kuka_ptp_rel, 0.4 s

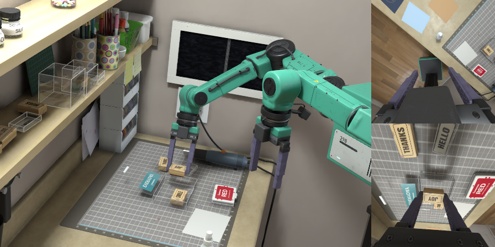R joints 53 105 -79 99 115 -53 -61, 340 -505 70, 25 24 -94, -70 72 0, 49. L joints 111 10 -86 100 111 -94 91, 385 -72 288, 0 0 -100, 0 -100 0, 80. Torso joints 776. Camera 1287 887 981, -52 -75 -41, -85 52 10

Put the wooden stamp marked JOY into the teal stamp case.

R: PTP_REL {A1 -0.54, A2 0.04, A3 0.02, A4 2.19, A5 -1.26, A6 1.11, A7 1.59}
R: GRIP(38.0)
L: PTP_REL {A1 0.01, A2 -0.10, A3 -0.01, A4 -0.08, A5 0.00, A6 -0.01, A7 0.02}
